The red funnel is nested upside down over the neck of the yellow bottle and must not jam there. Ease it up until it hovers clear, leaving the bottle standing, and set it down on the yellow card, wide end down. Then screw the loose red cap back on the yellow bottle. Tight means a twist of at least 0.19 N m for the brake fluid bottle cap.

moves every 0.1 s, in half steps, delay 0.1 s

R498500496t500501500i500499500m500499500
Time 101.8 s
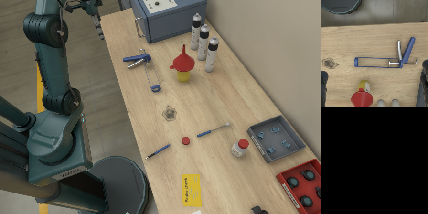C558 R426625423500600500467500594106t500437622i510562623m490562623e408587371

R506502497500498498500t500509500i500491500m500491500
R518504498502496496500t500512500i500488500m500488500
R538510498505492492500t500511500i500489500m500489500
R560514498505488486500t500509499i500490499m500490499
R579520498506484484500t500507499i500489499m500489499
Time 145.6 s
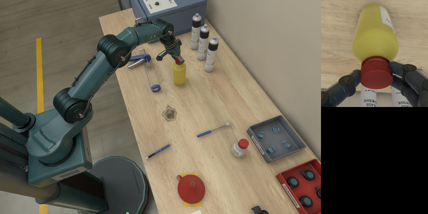C558 R507681426530594514458500591028t500480621i510522622m490522623e450617378

R500514498498560500500
R500514498498546500500
R500514498500530500500
R502514496500516502500
hold
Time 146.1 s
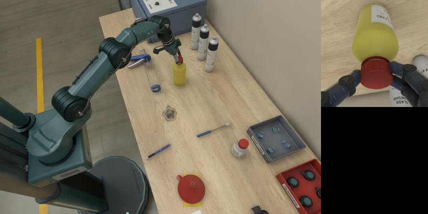C558 R507681426533594503491499600028t500480621i510522622m490522623e449623382

hold
hold
R500506496
R500500496
R498498496
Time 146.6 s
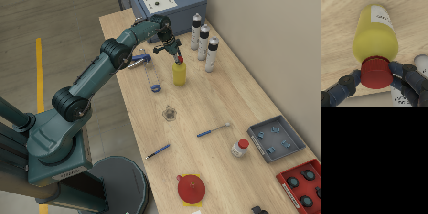C558 R507680426532595503492500600028t500480621i510522622m490522623e449625382

R498496496t500526488i500478493m500478492
Rt500509497i500492498m500492498
Rt500499500i500501500m500501500
Rt500498500i500502500m500502500
Rt500497500i500503500m500503500
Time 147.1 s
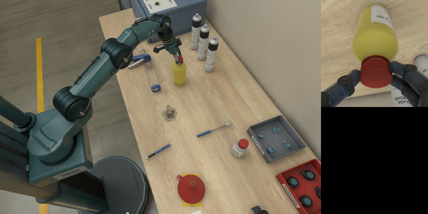C558 R507680426532595502493500600032t500477622i510524622m490525623e449624382

Rt500497500i500504500m500504500
Rt500492500i500508500m500507500
Rm500505500
R496498496i500504501m500503500
hold
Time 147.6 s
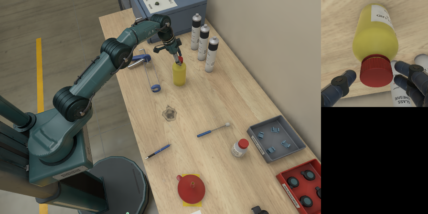C558 R507680426532595502493500600047t500470622i510531623m490531623e449624382

R496498496500498500500t500499501
R497498494500490500500i500499500
R499498494500476500500
R499498494500456500500
R499498494500438500500
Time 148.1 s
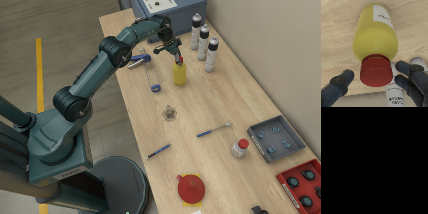C558 R507680426532595506480500598048t500468622i510531623m490531623e449621381

R501498494502426500500
R500498496502422500500
R501498494500422500500
R501498494500422500500
R500498496500424500500
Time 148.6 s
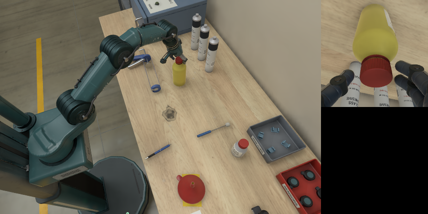C558 R507680426518595527417500556047t500469623i510531623m490531623e455615372

R500498496500430500500
R500498496502446500500
R498500496502466500500t500505500i500496500m500496500
R496500498500484500500i500495500m500495500
R498498496t500505500i500495500m500495500
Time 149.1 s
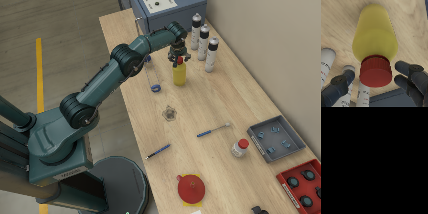C558 R508680426506595532402500517042t500472623i510528623m490528623e460622370

Rt500506500i500495500m500495500
Rt500506500i500495500m500495500
Rt500506500i500495500m500495500
Ri500495500m500499500
Rt500514495i500490497m500490497
